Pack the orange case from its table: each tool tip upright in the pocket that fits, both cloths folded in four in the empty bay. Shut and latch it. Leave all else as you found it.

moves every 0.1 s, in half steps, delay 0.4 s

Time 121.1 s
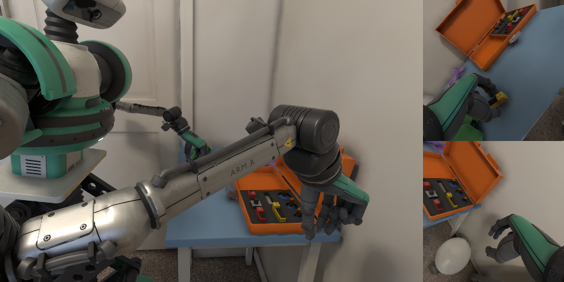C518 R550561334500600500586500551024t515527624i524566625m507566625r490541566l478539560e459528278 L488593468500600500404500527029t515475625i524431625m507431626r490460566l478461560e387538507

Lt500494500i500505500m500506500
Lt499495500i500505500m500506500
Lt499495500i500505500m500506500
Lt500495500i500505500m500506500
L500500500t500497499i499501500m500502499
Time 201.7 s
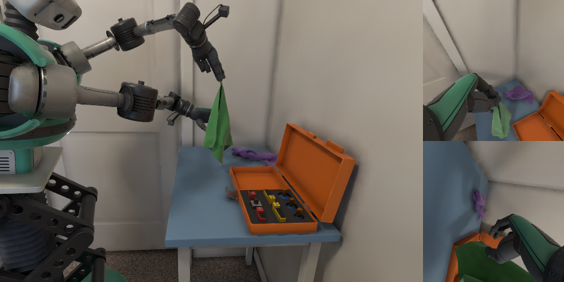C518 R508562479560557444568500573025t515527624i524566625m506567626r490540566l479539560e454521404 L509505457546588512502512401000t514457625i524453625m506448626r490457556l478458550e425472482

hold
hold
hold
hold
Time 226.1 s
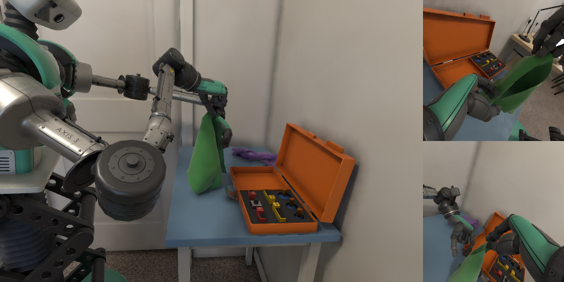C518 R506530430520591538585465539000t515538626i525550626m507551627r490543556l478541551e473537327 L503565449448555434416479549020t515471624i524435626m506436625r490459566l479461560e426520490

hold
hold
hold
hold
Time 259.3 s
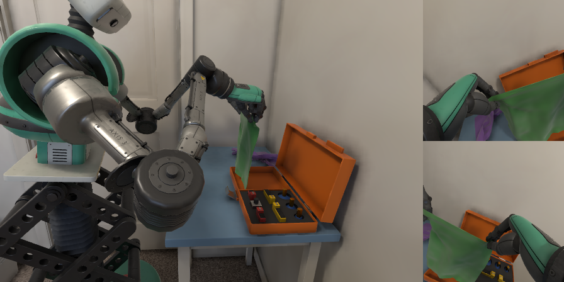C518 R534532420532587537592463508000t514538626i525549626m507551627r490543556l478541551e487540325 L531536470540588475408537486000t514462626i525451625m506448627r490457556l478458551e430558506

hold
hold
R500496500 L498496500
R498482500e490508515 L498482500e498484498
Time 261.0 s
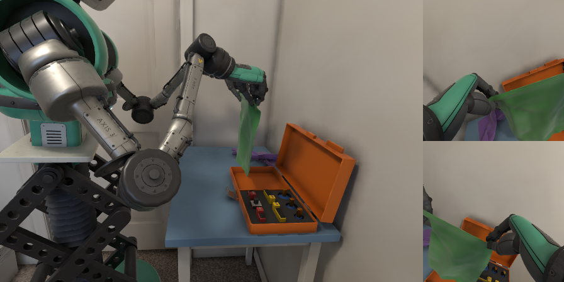C518 R534519420532587537592462508000t514538626i525549626m507551627r490543556l478541551e476544339 L531524470540588475408537486000t514462626i525451625m506448627r490457556l478458551e428545502

B488499491
B474498481
B461498472
B450497465
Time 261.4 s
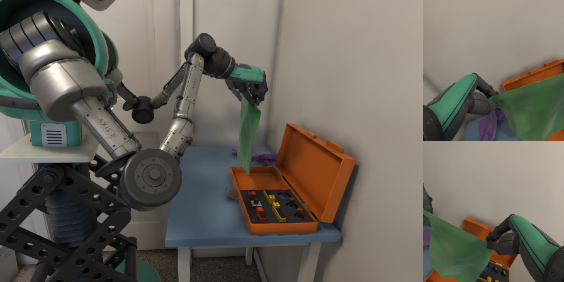C518 R534519420532587537592463508000t514538626i525549626m507551627r490543556l478541551e477544339 L531524470540588475408538486000t514462626i525451625m506448627r490457556l478458551e428545502

B443497459
B440497456
B440498457
B444497460
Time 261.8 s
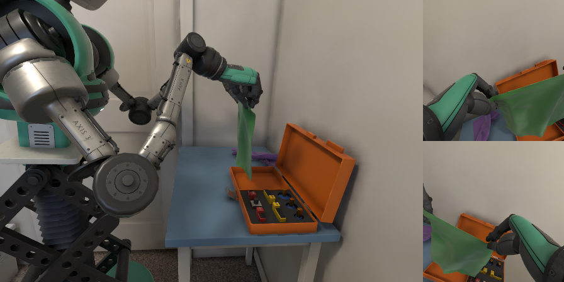C518 R527520410533587535593463503000t514538626i525549626m507551627r490543556l478541551e464544332 L526524460538588473408537491000t514462626i525451625m506448627r490457556l478458551e424545497

L500500504 B452498465
B463498473
B476498483
hold
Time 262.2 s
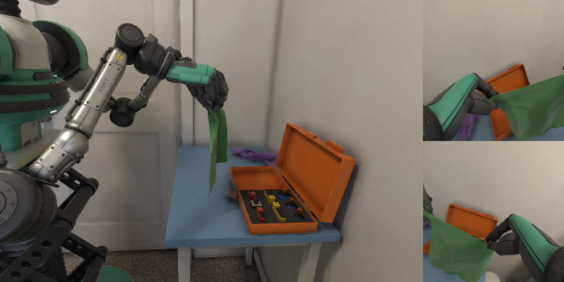C518 R501519386538587531592463491000t514538626i525549626m507551627r490543556l478541551e430544317 L506523436535588468407538502000t514462626i525451625m506448627r490457556l478458551e411545486

hold
hold
hold
hold
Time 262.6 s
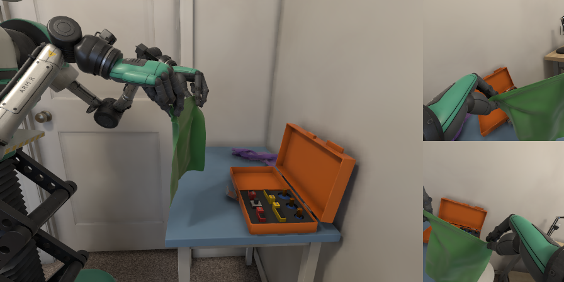C518 R482518373541587528591462484000t514538626i525549626m507551627r490543556l478541551e407544309 L492523422533588466408538510000t514462626i525451625m506448627r490457556l478458551e402545479

hold
hold
hold
hold
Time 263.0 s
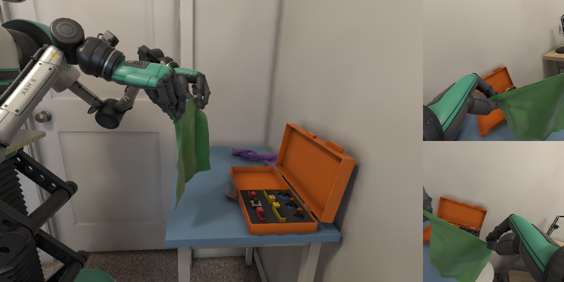C518 R483519373540587528591463484000t514538626i525549626m507551627r490543556l478541551e406544309 L493524422532588465408537510000t514462626i525451625m506448627r490457556l478458551e402545479

hold
hold
hold
hold
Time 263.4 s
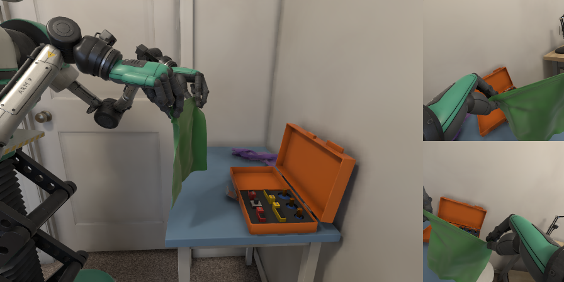C518 R483519372541587528591463484000t514538626i525549626m507551627r490543556l478541551e406544309 L493524422532588465408538510000t514462626i525451625m506448627r490457556l478458551e401545479

hold
hold
hold
hold
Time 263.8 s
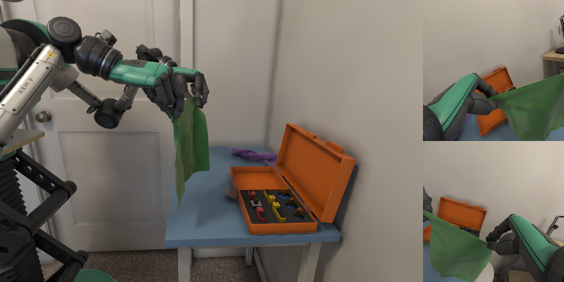C518 R483519372541587528591463484000t514538626i525549626m507551627r490543556l478541551e406544309 L492524422532588465408538510000t514462626i525451625m506448627r490457556l478458551e401545479

hold
hold
hold
hold
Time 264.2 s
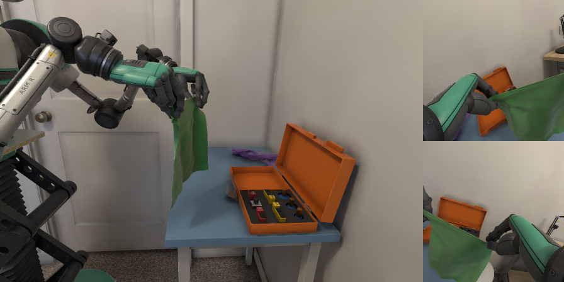C518 R483519373541587528591463484000t514538626i525549626m507551627r490543556l478541551e406544309 L493524422532588465408538510000t514462626i525451625m506448627r490457556l478458551e401545479

hold
hold
hold
hold
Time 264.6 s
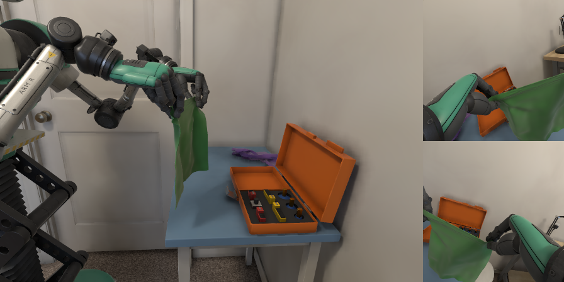C518 R483519373541587528591463484000t514538626i525549626m507551627r490543556l478541551e406544309 L493524422532588465408538510000t514462626i525451625m506448627r490457556l478458551e401545479

hold
hold
hold
hold
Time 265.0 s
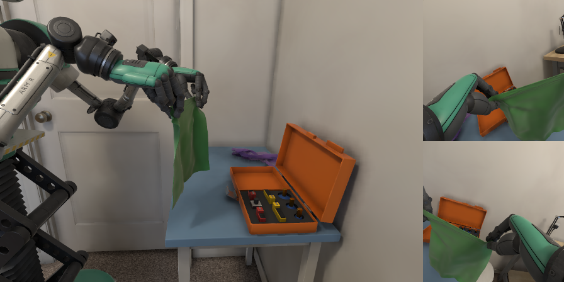C518 R483519373541587528591463484000t514538626i525549626m507551627r490543556l478541551e406544309 L493524422532588465408538510000t514462626i525451625m506448627r490457556l478458551e401545479

hold
hold
hold
hold
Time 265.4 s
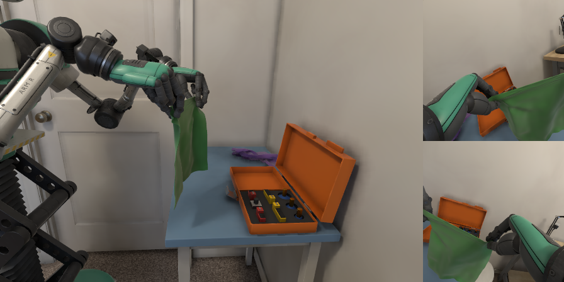C518 R483519373541587528591463484000t514538626i525549626m507551627r490543556l478541551e406544309 L493524422532588465408538510000t514462626i525451625m506448627r490457556l478458551e401545479

hold
hold
hold
hold
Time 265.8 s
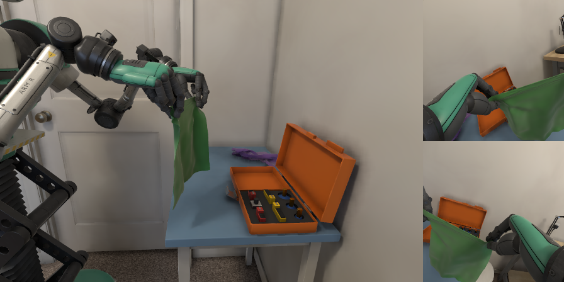C518 R483519373541587528591463484000t514538626i525549626m507551627r490543556l478541551e406544309 L493524422532588465408538510000t514462626i525451625m506448627r490457556l478458551e401545479

hold
hold
hold
hold
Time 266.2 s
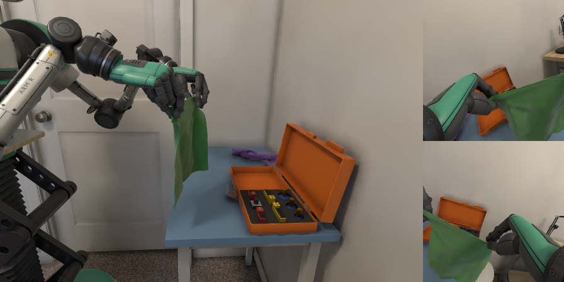C518 R483519373541587528591463484000t514538626i525549626m507551627r490543556l478541551e406544309 L493524422532588465408538510000t514462626i525451625m506448627r490457556l478458551e401545479

hold
hold
hold
hold
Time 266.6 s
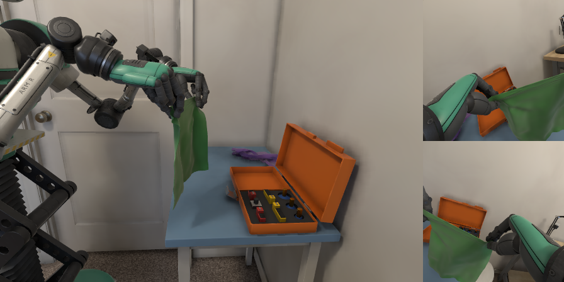C518 R483519373541587528591463484000t514538626i525549626m507551627r490543556l478541551e406544309 L493524422532588465408538510000t514462626i525451625m506448627r490457556l478458551e401545479

B498499501
B489497506
B476493515
B467490520
B467490520
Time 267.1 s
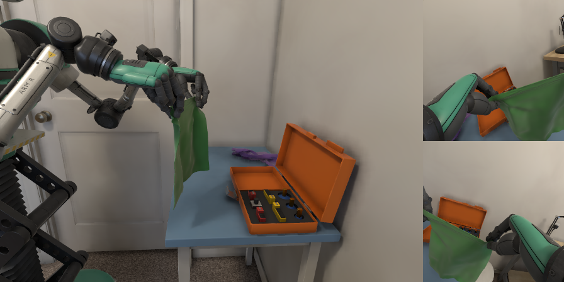C518 R483519373541587528591463484000t514538626i525549626m507551627r490543556l478541551e406544309 L493524422532588465408538510000t514462626i525451625m506448627r490457556l478458551e401545479

B477493514
hold
hold
hold
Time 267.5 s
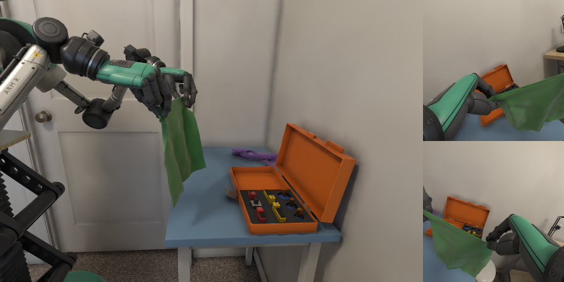C518 R473519375539587529592463488000t514538626i525549626m507551627r490543556l478541551e401544308 L481524424534588467408538506000t514462626i525451625m506448627r490457556l478458551e390545478

hold
hold
hold
hold
